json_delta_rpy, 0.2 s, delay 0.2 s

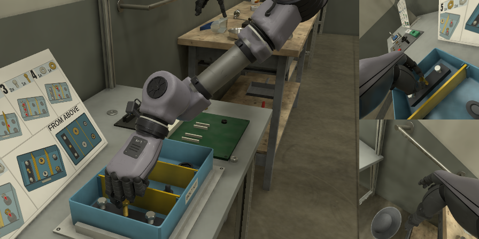R 390 -270 242, 0 0 -100, 100 0 0, 96, tips 15 -12 123, 26 105 124, 5 106 125, -16 106 122, -40 102 103. L 227 732 58, 2 4 -100, -22 -97 -4, 3, tips 15 -34 124, 21 -58 125, 5 -45 63, -12 -43 56, -28 -40 50. Base. Camera -91 1225 513, 35 -83 -44, -92 -38 0

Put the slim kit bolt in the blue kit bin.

{"left": {"grip": 0.00}}
